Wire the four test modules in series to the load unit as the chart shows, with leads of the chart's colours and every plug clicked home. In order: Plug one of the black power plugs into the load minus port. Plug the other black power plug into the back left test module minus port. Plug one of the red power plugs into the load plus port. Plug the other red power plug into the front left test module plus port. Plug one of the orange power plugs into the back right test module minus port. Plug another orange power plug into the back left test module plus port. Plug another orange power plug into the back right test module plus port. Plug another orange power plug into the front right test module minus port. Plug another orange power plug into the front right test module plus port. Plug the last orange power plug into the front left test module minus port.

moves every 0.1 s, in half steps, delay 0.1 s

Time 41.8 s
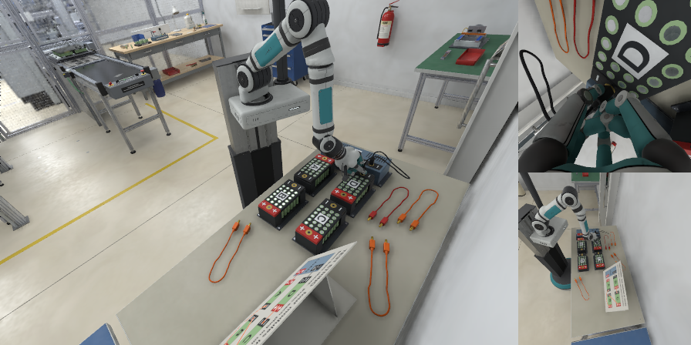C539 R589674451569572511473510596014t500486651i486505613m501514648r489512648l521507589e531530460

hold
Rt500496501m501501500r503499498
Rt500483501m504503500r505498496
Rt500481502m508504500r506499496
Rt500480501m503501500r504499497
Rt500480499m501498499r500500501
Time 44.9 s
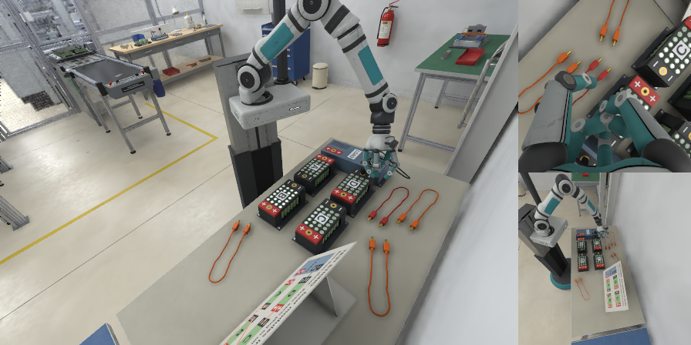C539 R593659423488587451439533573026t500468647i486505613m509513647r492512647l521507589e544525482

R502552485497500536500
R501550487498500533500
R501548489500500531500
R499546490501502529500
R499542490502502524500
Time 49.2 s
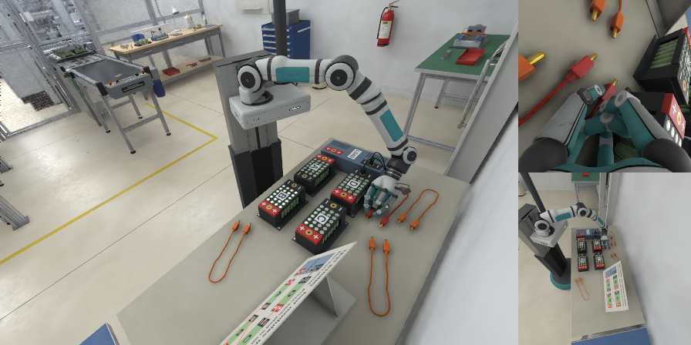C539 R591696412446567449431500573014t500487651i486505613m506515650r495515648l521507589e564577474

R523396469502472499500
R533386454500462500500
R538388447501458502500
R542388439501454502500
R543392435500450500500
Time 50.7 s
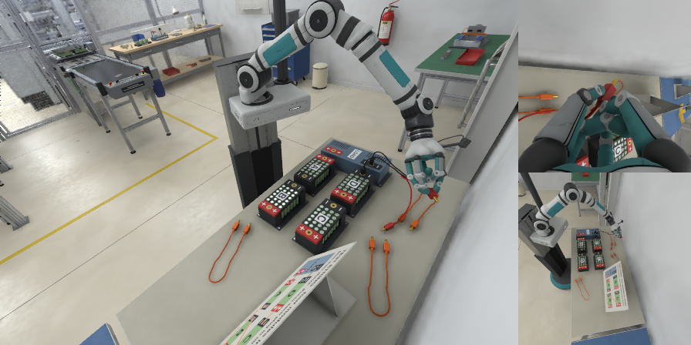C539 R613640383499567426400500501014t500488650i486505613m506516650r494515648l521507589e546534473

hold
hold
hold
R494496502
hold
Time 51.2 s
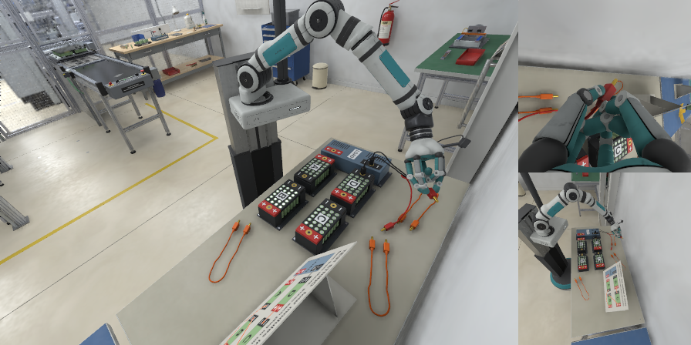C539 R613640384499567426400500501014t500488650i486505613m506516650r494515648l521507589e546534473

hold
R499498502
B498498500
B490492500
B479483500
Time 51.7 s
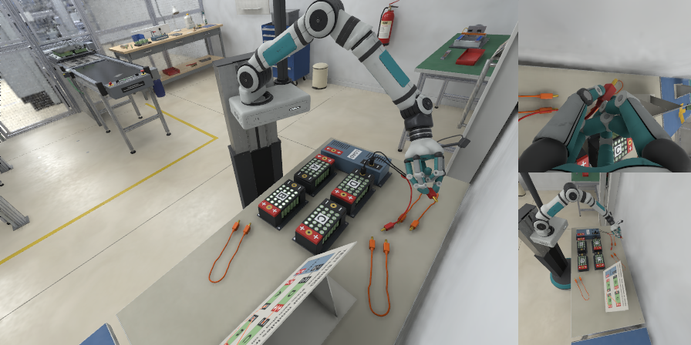C539 R612640384499567426400500501014t500488650i486505613m506516650r494515648l521507589e546533473

B468474500
B460467500
B455463500
B454462500
B457465500
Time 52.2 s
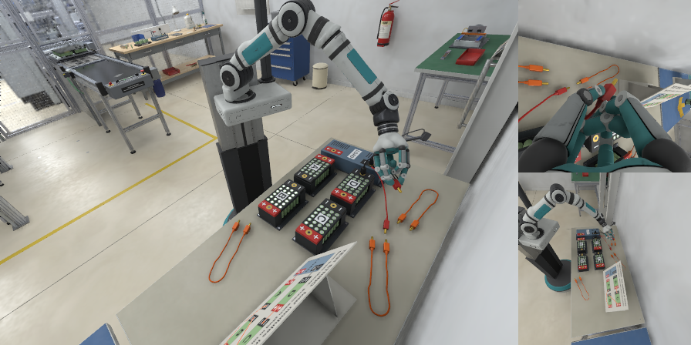C539 R589639397499567426400500501014t500488650i486505613m506516650r494515648l521507589e526533485

B463470500
B472477500
B483485501
hold
hold
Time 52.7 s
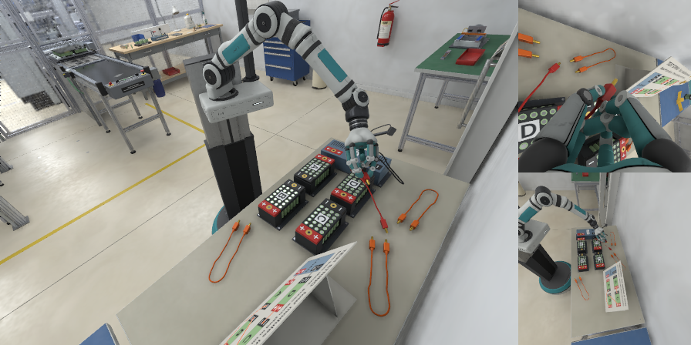C539 R572639407500567425400500501014t500488650i486505613m506516650r494515648l521507589e506534495

hold
hold
R490494503
hold
hold
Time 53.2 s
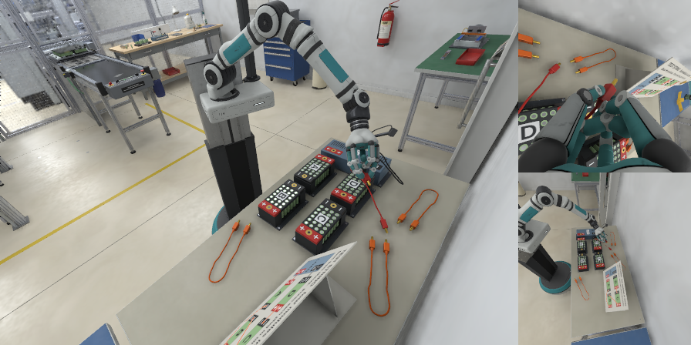C539 R573640406499567426400500501014t500488650i486505613m506516650r494515648l521507589e506533495

hold
hold
hold
R497468490494486500500
R500434477488470501500
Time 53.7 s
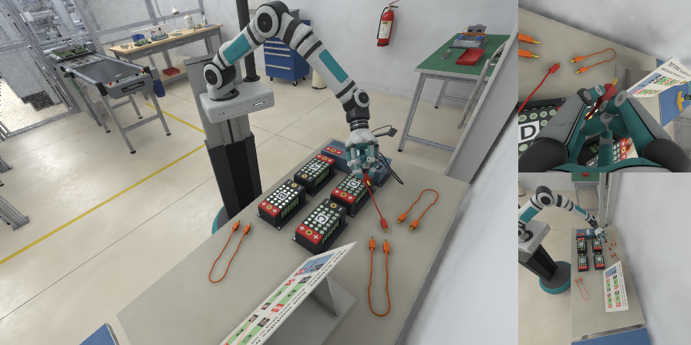C539 R573640406500566425400500500014t500488650i486505613m506516650r494515648l521507589e506533495

R502406468484458502500
R511392462482450501500
R534376450481442497500
R558366437484440494500
R576358428490440486500
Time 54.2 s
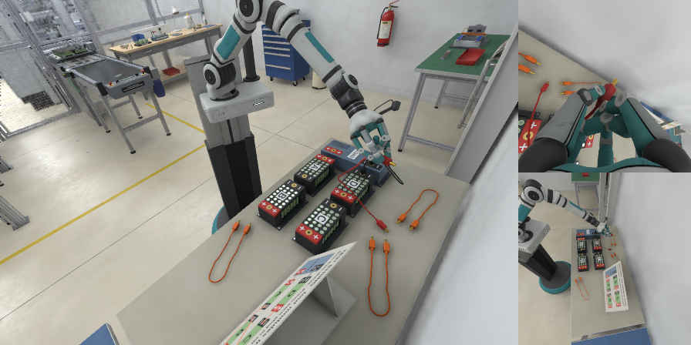C539 R580612395535554423410496457014t500488650i486505613m506516650r494515649l521507589e494521496

R582356427496444478500
R570358436500448477500
R556362452499452480500
R524362481493456489500
R490364511489458499500
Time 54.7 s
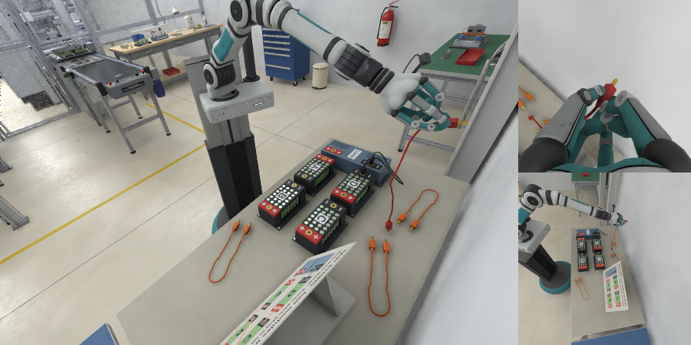C539 R599576379574543448440506420014t500488650i486505613m506516650r494515649l521507589e487522487

R449366534489464507500
R420378548491472515500
R392410559498480517500
R375446566505486519500
R368476566510492516500
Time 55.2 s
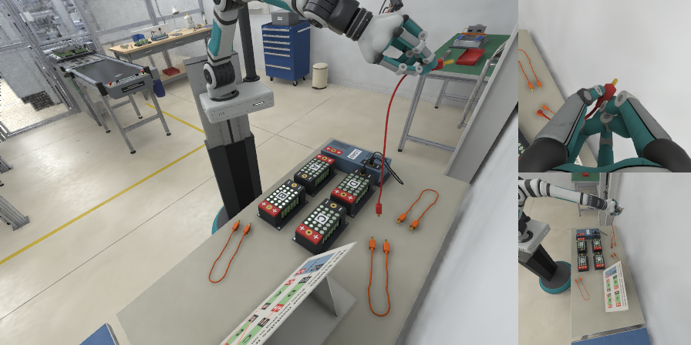C539 R581547391580549465463496407014t500488650i486505613m506516650r494515649l521507589e473510494

R368494564512496513500
R369502561511496512500
R373502558511498510500
R378502555
R383504551503502503500
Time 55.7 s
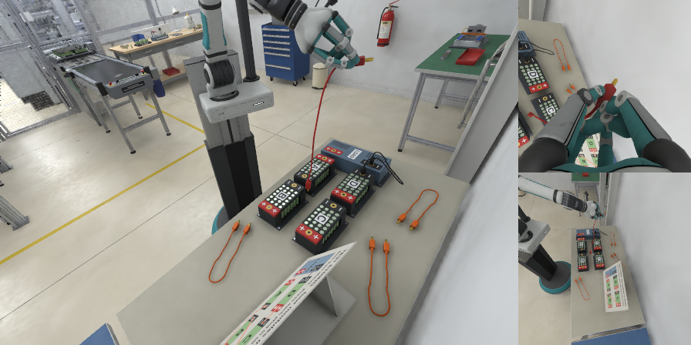C539 R546547408576559473466500406014t500488650i486505613m506516650r494515649l521507589e455498514

R389512550503502503500
R397524548503504503500
R417556545503504503500
R443586542505504505500
R480606542505502505500
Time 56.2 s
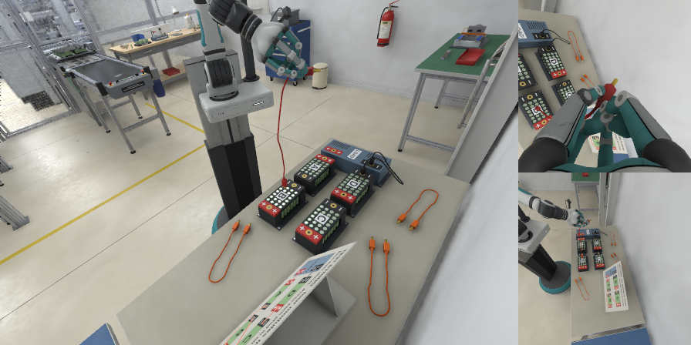C539 R521556421574561472464500407014t500488650i486505613m506516650r494515649l521507589e445495532

R512614546505496505500
R531614554500488508500
R539610560493480514500
R539602568479464524500
R536594575467448531500
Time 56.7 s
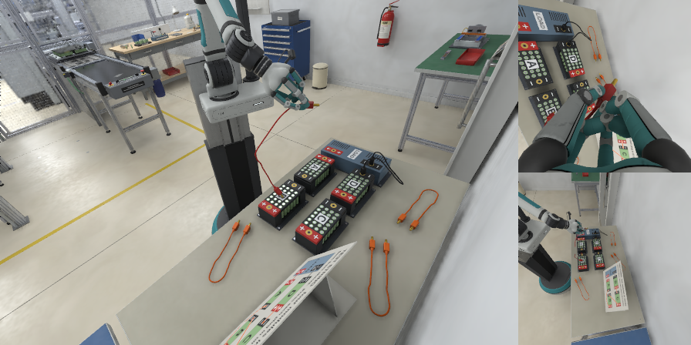C539 R526586435570568478474496403014t500488650i486505613m506516650r494515649l521507589e446495531

R533586580462436535500
R533578580459430533500
R535572578458428530500
R537568577458426528500
R537564577457426526500
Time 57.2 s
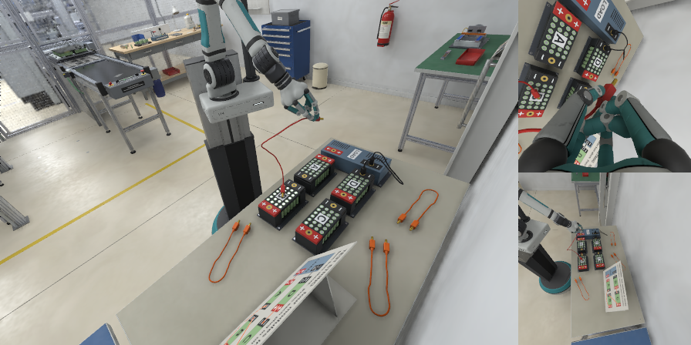C539 R536609456557581489539462416014t500488650i486505613m506516650r494515649l521507589e450495526

R539560577457428524500
R541562578454430520500
R544564580451432517500
R545566577450442513500
R546564573449452509500
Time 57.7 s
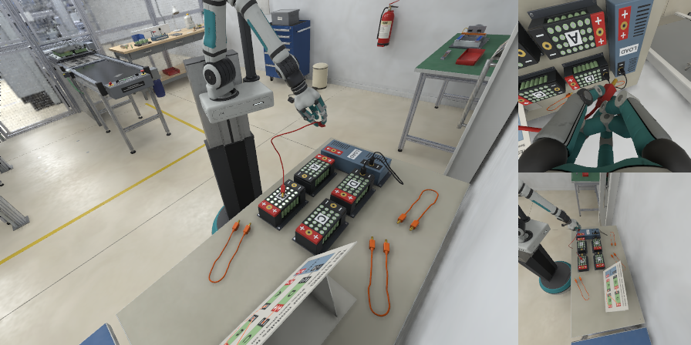C539 R548627477547587486585451480014t500488650i486505613m506516650r494515649l521507589e460497524

R549564570446454508500
R551566569444450508500
R552568565443440511500
R551572559440432516500
R541578547442430517500
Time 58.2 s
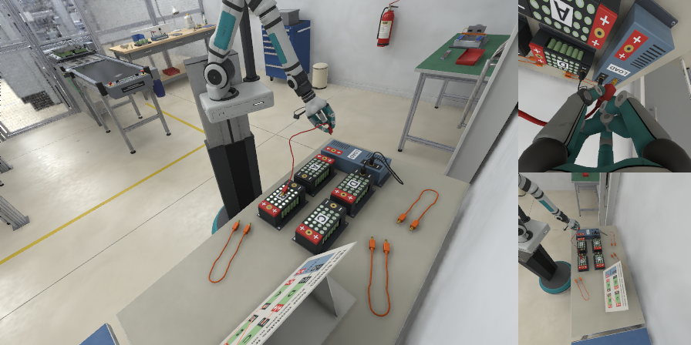C539 R563646494551579467582467546014t500488650i486505613m506516650r494515649l521507589e482504525

R530582536449432520500
R515574519459446519500
R505560505471462514500
R498534501483478507500
R496512499
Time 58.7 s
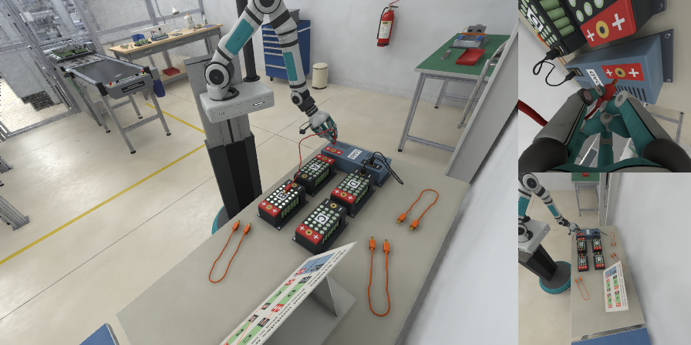C539 R569665501556574464550505586014t500488650i486505613m506516650r494515649l521507589e505519527

R496500499498498501500
hold
R498498501
hold
hold
hold
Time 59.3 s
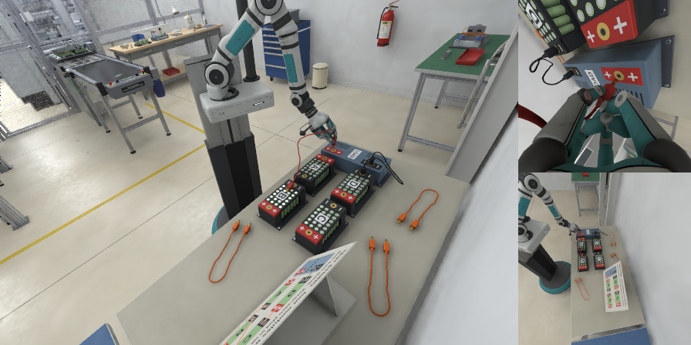C539 R569665500556574463548506587014t500488650i486505613m506516650r494515649l521507589e506521527

R498498499
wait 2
R499506498506500498500
R501514496509500496500
R501514496507500496500
R499508498
R498508501
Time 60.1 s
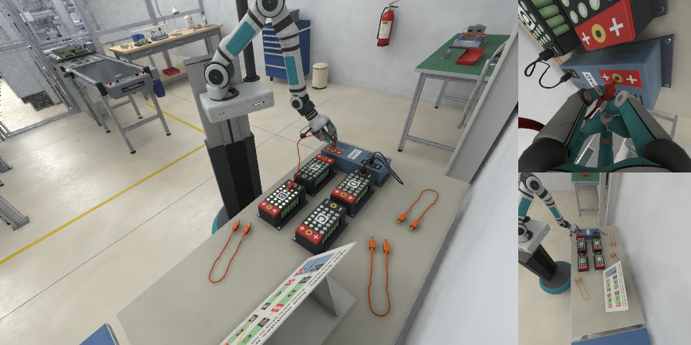C539 R569668500558575467549501587014t500488650i486505613m506516650r494515649l521507589e508522525

R496512501
R496516501
R498518501
R496524501
R498524501
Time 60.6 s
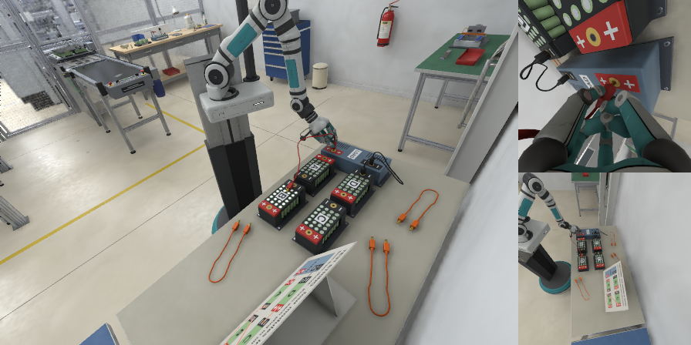C539 R569671500558574467549501587014t500488650i486505613m506516650r494515649l521507589e510525524

R496524501
R496526501
R500522500
R499516502
R501510504
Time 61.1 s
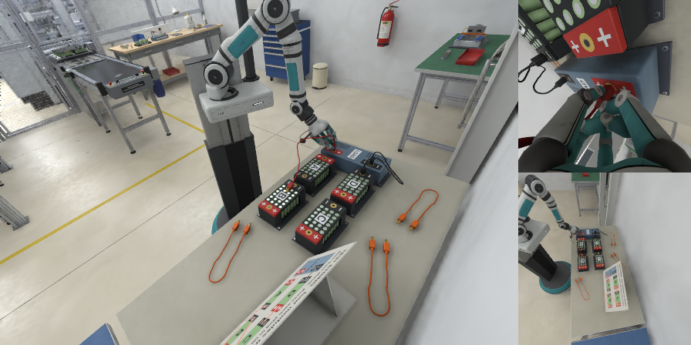C539 R569674500559574466549501587014t500488650i486505613m504516650r492515649l521507589e513528524

R503504505
R503502505
hold
R502504506
hold
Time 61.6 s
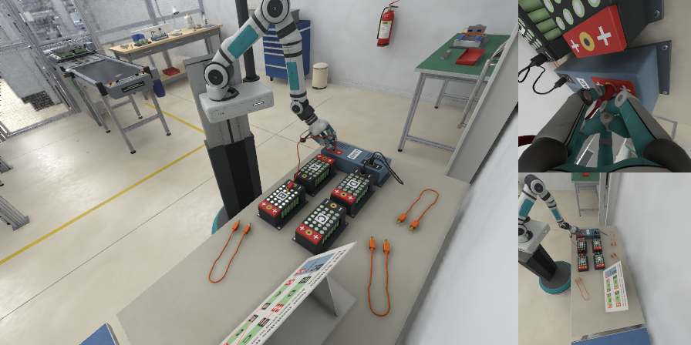C539 R569674500558574466549502587014t500488650i486505613m505516650r493515649l521507589e512527524

Rt500495501m504495498r499495497
Rt500483500m517501500r497494496
Rt500481502m520499500r494494497
Rt500480501m516502499r496494496
Rt500480499m498500496r499497497
Rt500489499m489500496r503500499
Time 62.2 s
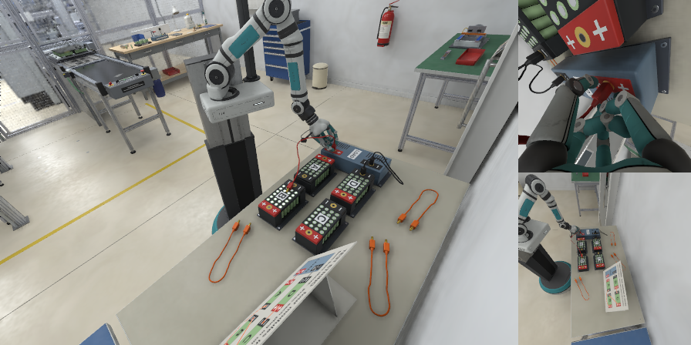C539 R570674501558574467548501587031t500467652i486505613m519513648r488509645l521507589e513528525

Rt500497499m483500496r507502501
Rm493499499r511502501
Rt500500501m500499502r513500500
Rt500502499m503499502r505500500
Rt500506498r498499500
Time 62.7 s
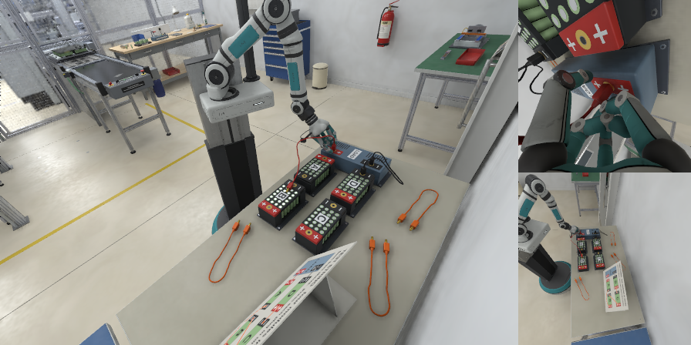C539 R570674501558575467548501587032t500457651i486505613m509514646r496513647l521507589e513528525

Rt500508497r495499500
Rt500506497
R495496503r495499499
R481480515r495498498
R463458526499502498500r495498497
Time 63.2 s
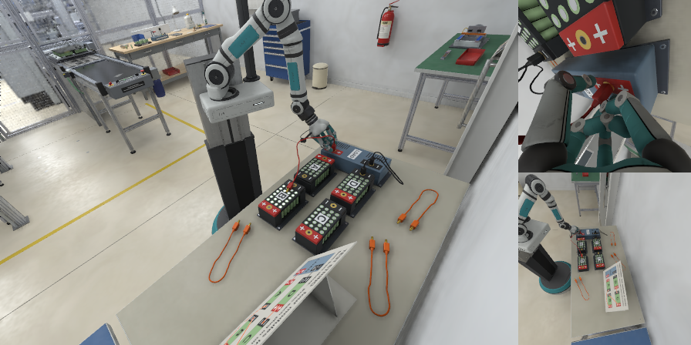C539 R570674501558575467548501587027t500466648i486505613m510513647r492512647l521507589e512528525

R448440522505520488500r499499499
R444430508515542478500t500501500r502501501
R454432491522560467500r503502502
R465442478525570460500t500501499r503501501
R470452471526574458500t500501499
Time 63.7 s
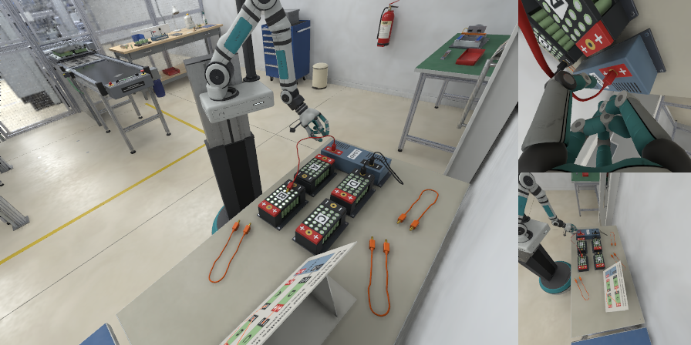C539 R558659504558570458569485571027t500467647i486505613m510513647r490511646l521507589e501516531

R466462465528574457500t500501499
R463470462528572456500
R463478460526572456500
R465484460524572457500
R464488458523572455500
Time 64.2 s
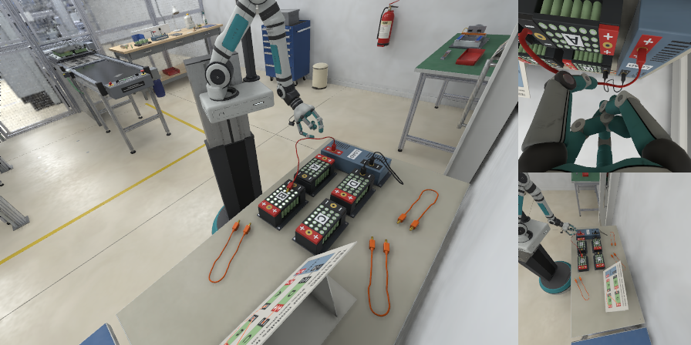C539 R549649494549561438581442506025t500468646i486505613m510513647r492512647l521507589e496512534

R462492458523572453500
R462494458520572451500
R462498458518572450500
R464500458516572450500
R464500456512572449500
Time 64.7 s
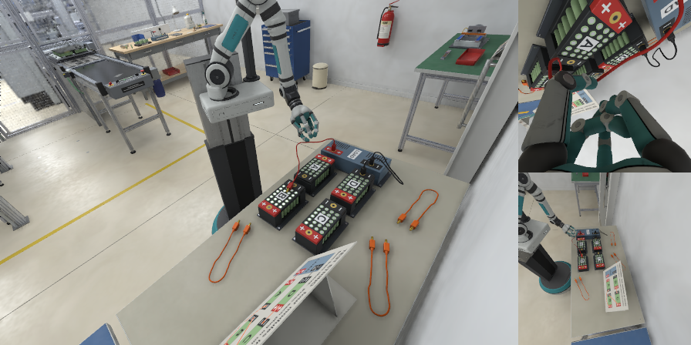C539 R539647482528558424533420451025t500468646i486505613m510513647r492512647l521507589e497512532

R464502458509572448500
R464506458507572448500
R464508458505572449500
R466512457503572448500
R468516457500572446500
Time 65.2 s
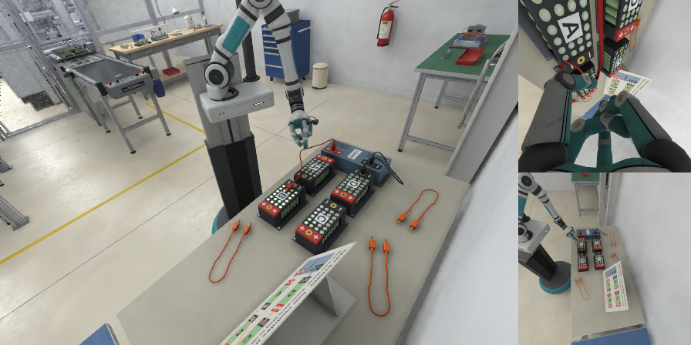C539 R529649471502558419457427447026t500468646i486505613m510513647r492512647l521507589e500515526

R468520459499572449500
R469524461497572449500
R471532462497572449500
R476536465496570447500
R482538470495568450500
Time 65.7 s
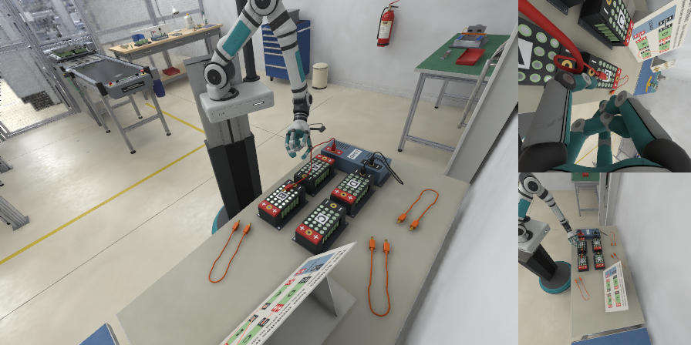C539 R521656460477563426408462496026t500468646i486505613m510513647r492512647l521507589e503520516

R483538475495564456500
R487532483495552464500
R488524487495540472500
R492512494498522484500
hold
